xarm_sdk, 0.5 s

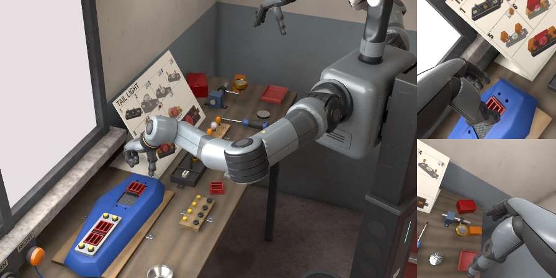R 561 -231 360, 0 0 -100, 100 0 0, 96, tips 17 -13 122, 29 106 123, 6 107 125, -18 107 121. L 519 453 125, 1 1 -100, -100 -1 -1, 58, tips 17 -10 124, 27 -84 124, 6 -83 124, -13 -40 66. Base. Camera -567 1363 1181, 55 -62 -56, -74 -67 1
right.set_servo_cartesian([560.7, -231.3, 359.7, -180.0, 0.0, 90.0])
right.set_gripper_position(850)
right.move_thumb(16.8, -12.7, 121.9)
right.move_index(29.1, 106.0, 123.5)
right.move_middle(5.6, 107.0, 124.6)
right.move_ring(-18.0, 106.8, 121.1)
left.set_servo_cartesian([519.1, 453.1, 124.8, -179.2, 0.6, -89.3])
left.set_gripper_position(510)
left.move_thumb(16.6, -9.6, 123.7)
left.move_index(27.0, -84.1, 124.4)
left.move_middle(5.6, -83.5, 124.2)
left.move_ring(-13.1, -40.0, 66.1)
base.move(0.0, 0.0, 0.0)

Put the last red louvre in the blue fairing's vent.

right.set_servo_cartesian([560.7, -231.4, 359.8, -180.0, 0.0, 90.0])
left.set_servo_cartesian([516.5, 436.0, 139.4, -179.3, 0.4, -100.3])
left.set_gripper_position(506)
left.move_thumb(16.3, -9.9, 123.7)
left.move_index(27.0, -83.1, 124.4)
left.move_middle(5.6, -82.8, 124.3)
left.move_ring(-13.3, -40.0, 66.3)
